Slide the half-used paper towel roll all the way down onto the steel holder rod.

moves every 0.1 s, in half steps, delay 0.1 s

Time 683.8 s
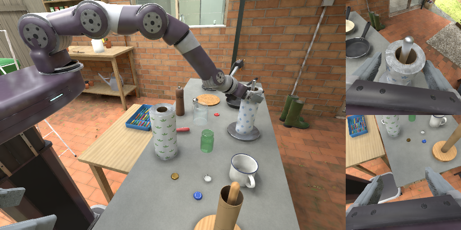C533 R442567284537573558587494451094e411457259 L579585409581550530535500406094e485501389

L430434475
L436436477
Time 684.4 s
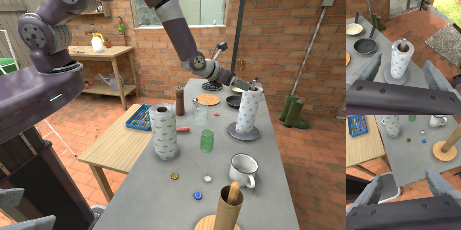C533 R442567284537573558587494451094e411457259 L563568403581550530535500406094e478481385

L496496500
hold
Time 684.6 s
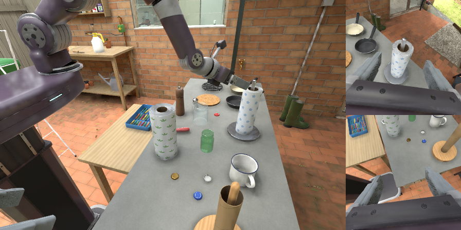C533 R442567284537573558587494451094e411457259 L562567402581550530535500406094e478480385

hold
hold
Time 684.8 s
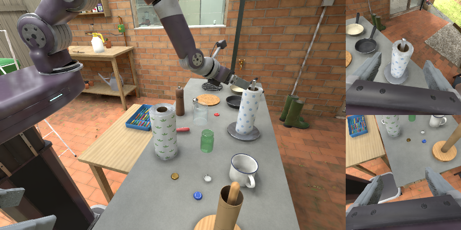C533 R442567284537573558587494451094e411457259 L562567402581550530535500406094e478480385

hold
hold
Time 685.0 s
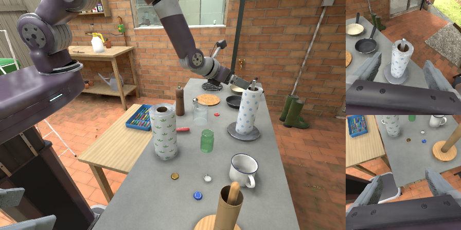C533 R442567284537573558587494451094e411457259 L562567402581551530535500406094e478480385

hold
hold
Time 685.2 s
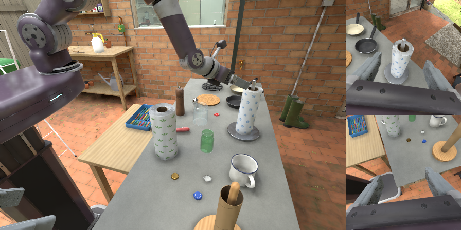C533 R442567284537573558587494451094e411457259 L562567402581551530535500406094e478480385

hold
hold
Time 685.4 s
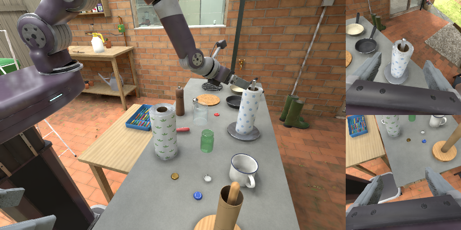C533 R442567284537573558587494451094e411457259 L562567402581551530535500406094e478480385

done
